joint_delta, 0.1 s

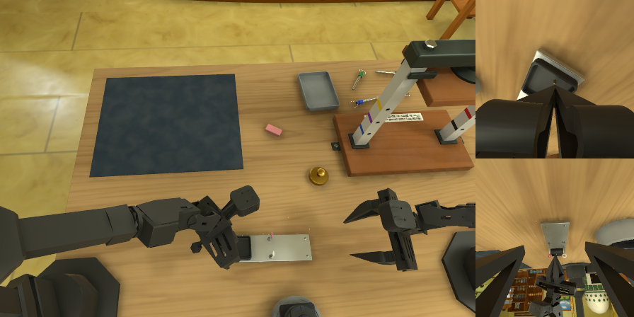R joints 68 -14 144 60 15 -74, 149 -130 854, 4 69 -72, -100 5 0, 66. L joints 66 3 130 29 28 -23, 169 116 794, -6 -42 -91, 90 37 -23, 0. Camera 19 139 1472, 47 -6 -88, -7 -100 3

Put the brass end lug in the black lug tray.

L499502500500500499500
